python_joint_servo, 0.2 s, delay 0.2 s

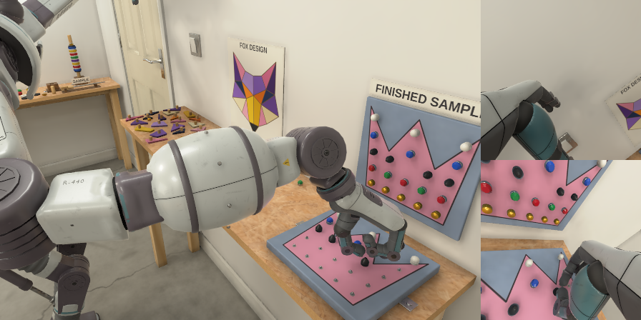R joints 39 74 -3 82 52 -64 37, 669 -814 883, -1 0 -100, 77 -63 -1, 0, tips 24 45 134, 27 70 136, 9 54 93. L joints 149 46 -72 133 73 -102 80, 561 94 1345, 36 3 -93, -93 1 -36, 119, tips 22 14 152, 30 -130 154, 6 -130 154. Torso joints 410. Base. Camera 249 -1147 1346, 39 80 -46, 89 -45 -3
right.servo_j([0.678, 1.295, -0.061, 1.434, 0.912, -1.115, 0.643])
right.gripper.move(0.000)
right.move_thumb(0.024, 0.045, 0.134)
right.move_index(0.027, 0.070, 0.136)
right.move_middle(0.009, 0.054, 0.093)
left.servo_j([2.593, 0.810, -1.256, 2.319, 1.274, -1.777, 1.402])
left.gripper.move(0.119)
left.move_thumb(0.022, 0.014, 0.152)
left.move_index(0.030, -0.130, 0.154)
left.move_middle(0.006, -0.130, 0.154)
torso.move(0.410)
base.move(0.000, 0.000, 0.000)

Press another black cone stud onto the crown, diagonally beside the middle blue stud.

right.servo_j([0.676, 1.290, -0.062, 1.431, 0.909, -1.110, 0.644])
right.move_thumb(0.024, 0.050, 0.134)
right.move_index(0.028, 0.065, 0.136)
